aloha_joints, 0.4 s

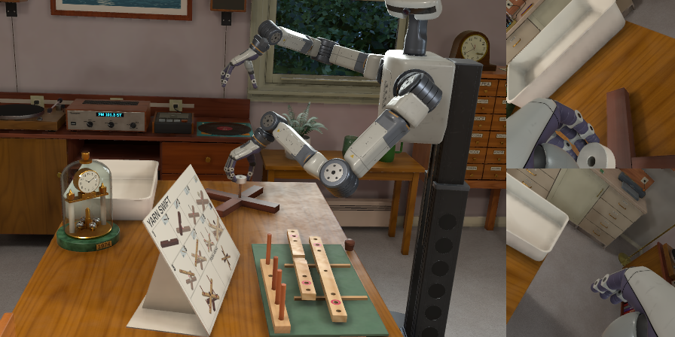R joints 98 51 -81 97 -110 79 -133, 626 -246 363, 0 0 -100, 100 0 0, 96, tips 15 -12 123, 21 106 124, 4 106 125, -13 107 122, -28 104 102. L joints 39 13 -47 95 11 -86 47, 594 44 96, 0 0 -100, -100 0 0, 33, tips 16 -22 125, 21 -70 125, 4 -70 126, -13 -64 122, -28 -66 109. Torso joints 743. Base. Camera 509 1983 747, 2 -95 -30, -100 -4 5
[0.681, 0.232, -0.824, 1.652, 0.186, -1.509, 0.822, 0.35, 0.016, -0.022, 0.125, 0.021, -0.070, 0.125, 0.004, -0.070, 0.126, -0.013, -0.064, 0.122, -0.028, -0.066, 0.109, 1.707, 0.888, -1.415, 1.695, -1.920, 1.370, -2.324, 1.00, 0.015, -0.012, 0.123, 0.021, 0.106, 0.124, 0.004, 0.106, 0.125, -0.013, 0.107, 0.122, -0.028, 0.104, 0.102, 0.743, 0.000, 0.000, 0.000]

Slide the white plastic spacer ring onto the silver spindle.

[0.672, 0.233, -0.827, 1.643, 0.180, -1.493, 0.824, 0.20, 0.017, -0.034, 0.123, 0.021, -0.063, 0.124, 0.004, -0.066, 0.125, -0.013, -0.064, 0.122, -0.028, -0.066, 0.109, 1.707, 0.888, -1.415, 1.695, -1.920, 1.370, -2.323, 1.00, 0.015, -0.012, 0.123, 0.021, 0.106, 0.124, 0.004, 0.106, 0.125, -0.013, 0.107, 0.122, -0.028, 0.104, 0.102, 0.743, 0.000, 0.000, 0.000]
